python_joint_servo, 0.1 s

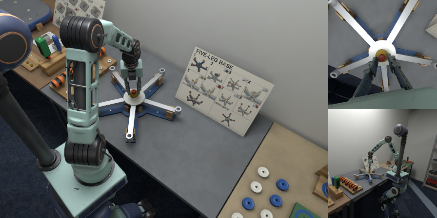R joints -42 26 -12 113 8 42 -29, 407 238 139, 0 1 -100, 81 -58 0, 35. Torso joints 332. Base. Camera -66 -431 1091, 43 41 -80, 73 -68 4
arm.servo_j([-0.734, 0.448, -0.207, 1.971, 0.139, 0.728, -0.508])
arm.gripper.move(0.035)
torso.move(0.332)
base.move(0.000, 0.000, 0.000)

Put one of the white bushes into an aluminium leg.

arm.servo_j([-0.735, 0.442, -0.209, 1.970, 0.137, 0.735, -0.506])
